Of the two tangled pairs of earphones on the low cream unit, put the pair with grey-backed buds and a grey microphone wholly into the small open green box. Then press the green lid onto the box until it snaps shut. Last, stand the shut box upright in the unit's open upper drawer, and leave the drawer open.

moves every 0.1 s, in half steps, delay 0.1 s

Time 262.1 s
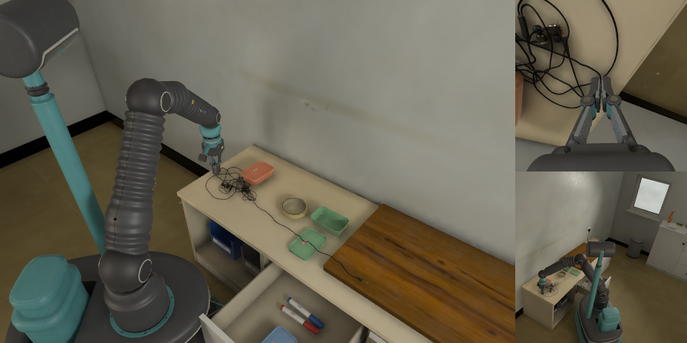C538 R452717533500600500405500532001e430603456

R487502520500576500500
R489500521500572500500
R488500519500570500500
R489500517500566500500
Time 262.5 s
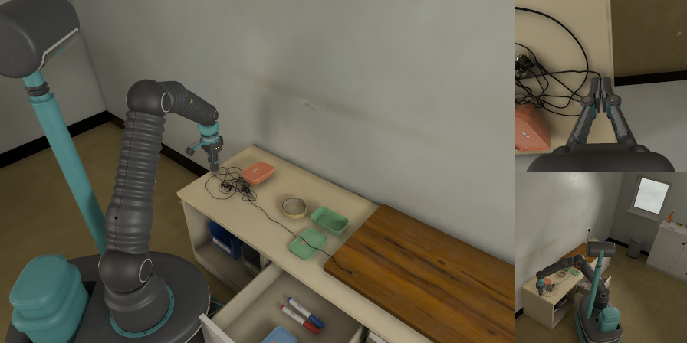C538 R449717537500600500436500577001e429605459

R489500517500560500500
R492500514502554501500
R493498512502550501500
R493498512500546500500
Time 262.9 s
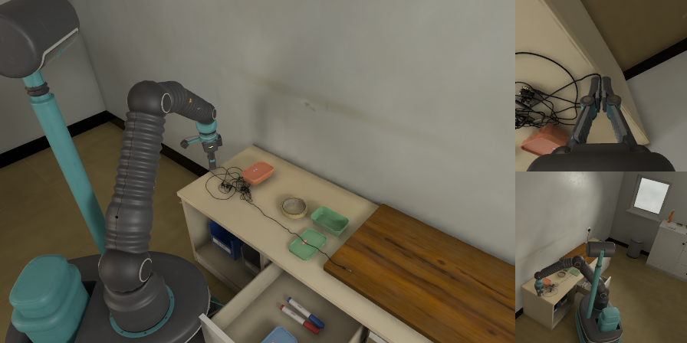C538 R447717540500600500476500597000e428607461

R493498512500542500500
R497498508500526500500
hold
hold
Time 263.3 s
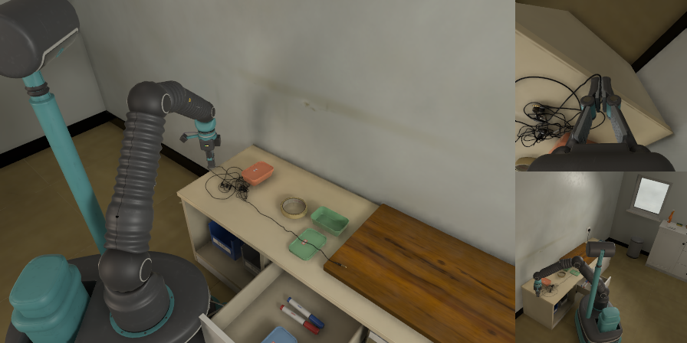C538 R446717543500600500504500600000e428608462

R500500500500500500500
hold
hold
R501500498500500500511
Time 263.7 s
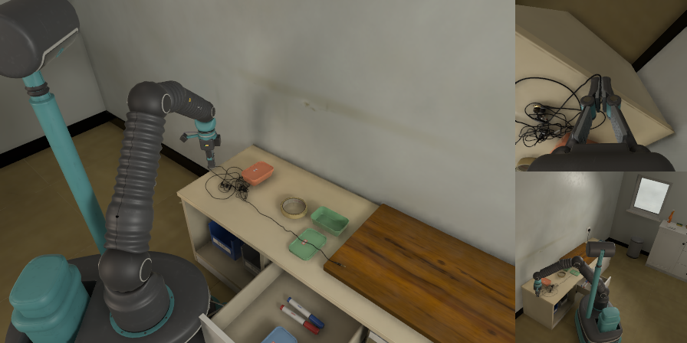C538 R446717543500600500505500600000e428608463

hold
hold
hold
hold
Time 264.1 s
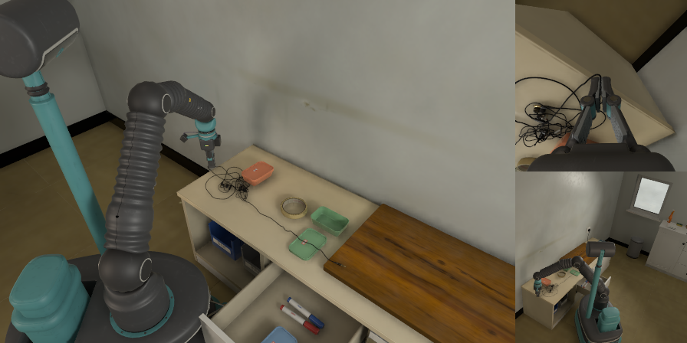C538 R446717543500600500505500600000e428608462

hold
R500498500
R503488500
R506476499
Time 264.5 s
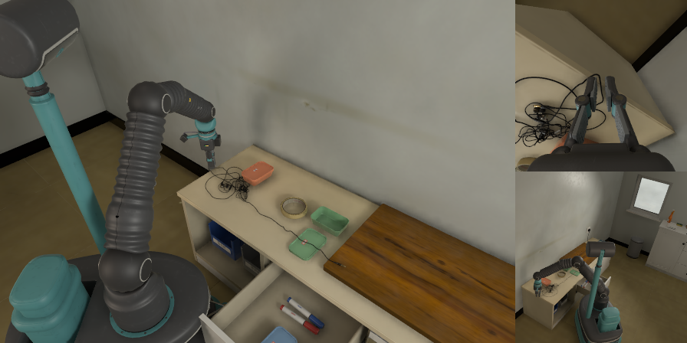C538 R446717543500600500505500600012e428608462

R508472499
R508476496500502500533
R511486486500516500500
R516494469500534500500
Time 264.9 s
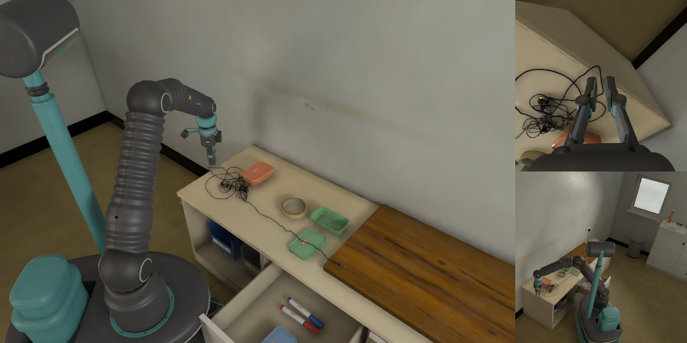C538 R448712542500600500505500600012e428606460

R523498457500548500500
R526496449500556500500
R529498446500558500500
R527498448500558500500
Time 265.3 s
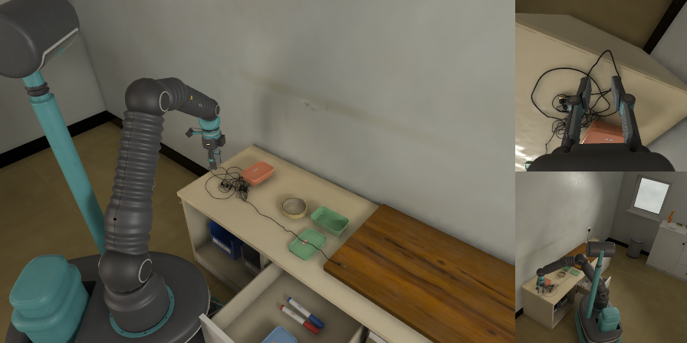C538 R452711534500600500536500593038e429602455

R524498453500552500500
R519498462498542499500
R513500477498524499500
hold
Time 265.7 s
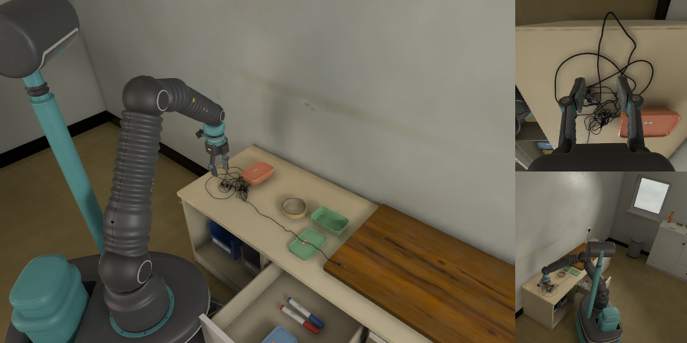C538 R457711524500600500568500574045e431598449

hold
hold
R496514502500506500465
R495526504500510500500
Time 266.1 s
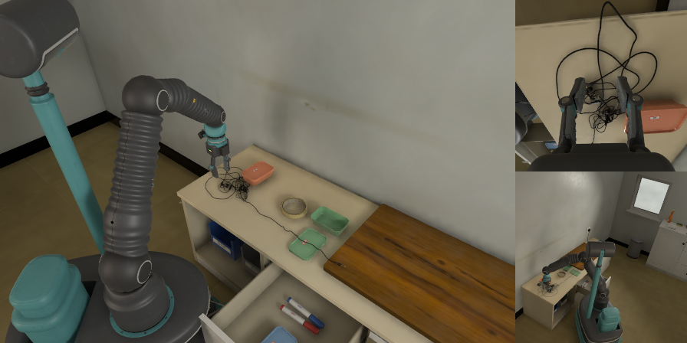C538 R458711523500600500571500571045e431598448

R496522502500508500500
hold
hold
hold
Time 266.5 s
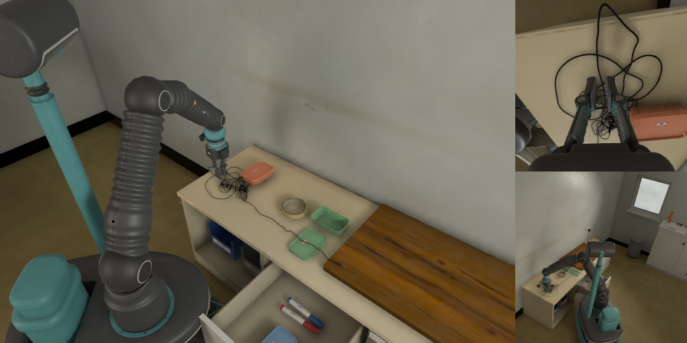C538 R457714524500600500574500567009e431599450

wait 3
R500500500
R500508500
R500516500
R500518500
R500516500
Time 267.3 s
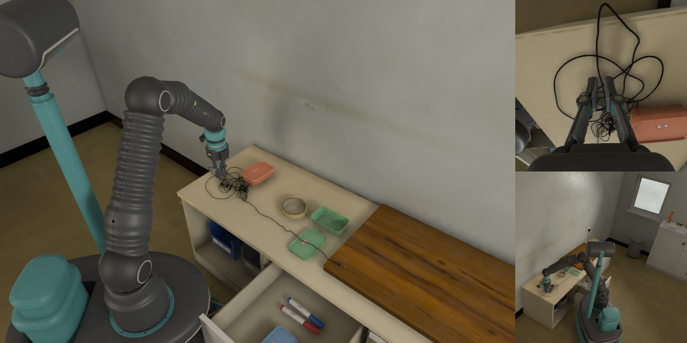C538 R457716524500600500574500567009e431600451

R498510499
hold
R500500500
R500500500500500500491
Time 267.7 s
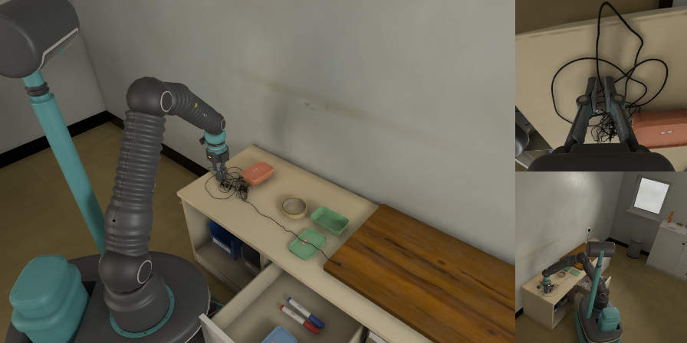C538 R457718524500600500574500567009e432601452

hold
hold
hold
hold
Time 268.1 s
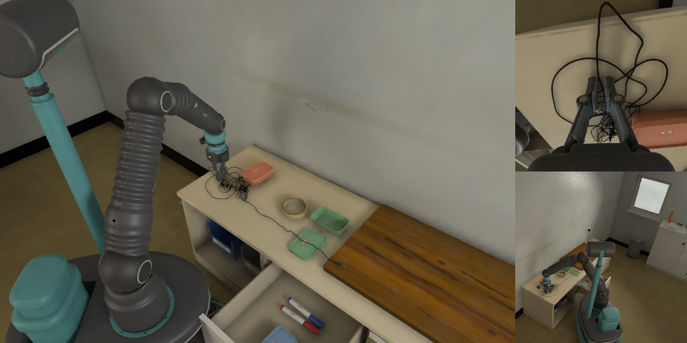C538 R457718524500600500574500567005e432601452

hold
hold
hold
hold
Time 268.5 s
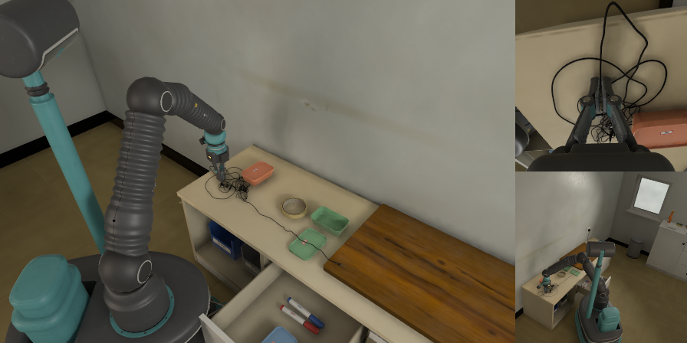C538 R457718524500600500574500567001e432601452

R498494503
R494488508500502500500
R485488516500516500500
R481494521500532500500
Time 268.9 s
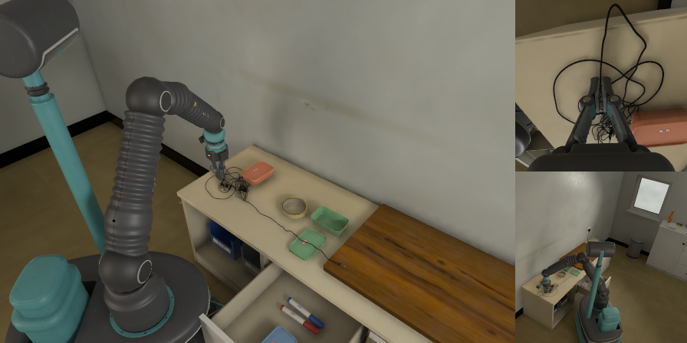C538 R456717525500600500575500566001e431600452

R495500506500532500500
R507500490502526501500
R493498510502522501500
R472498536500520500500
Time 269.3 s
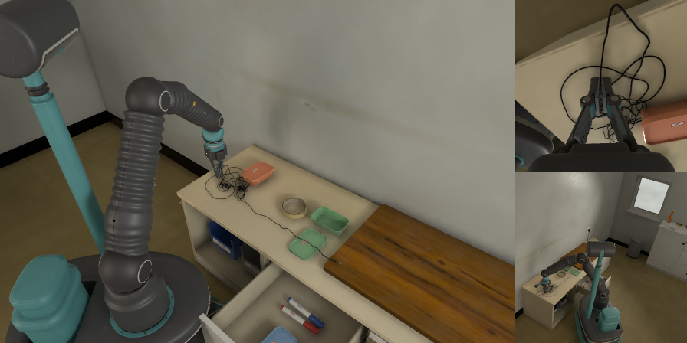C538 R455716526500600500588500548001e431601452

R482500524498520499500
R502500497500520500500
R493498510500522500500
R472498536500522500500
